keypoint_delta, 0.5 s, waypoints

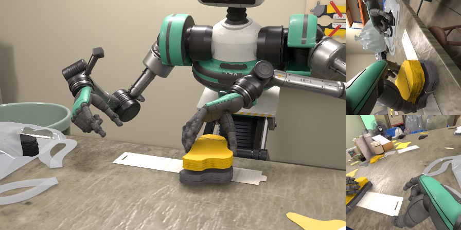R -161 291 850, 71 66 -26, -33 -1 -94, 47, tips 15 4 124, 16 89 125, 6 44 74, -10 40 67, -21 39 59. L 86 311 754, -12 74 -66, 99 4 -14, 87, tips 16 2 125, 21 -99 126, 4 -101 126, -12 -96 122, -28 -97 106. Base. Camera 365, 0 29 96, 100 1 0

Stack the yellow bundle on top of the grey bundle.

Rt500500500i500500500m500500500r500500500l501500500 L501509499484498503515500498t500497500i500502500m500503500r500501500l500501500 B500500500
